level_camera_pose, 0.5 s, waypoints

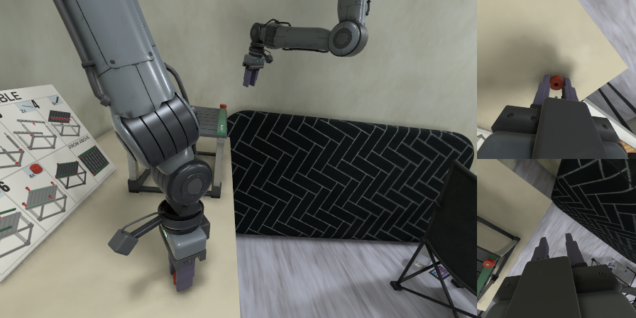R 60 78 1066, -8 98 20, 67 -10 74, 36. L -65 364 274, 0 100 0, 55 0 -84, 27. Base. Camera 381, 5 40 91, 99 -12 0
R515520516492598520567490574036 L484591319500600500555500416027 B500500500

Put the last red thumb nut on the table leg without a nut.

R515520516492598520566490574036 L485571335500600500592500461019
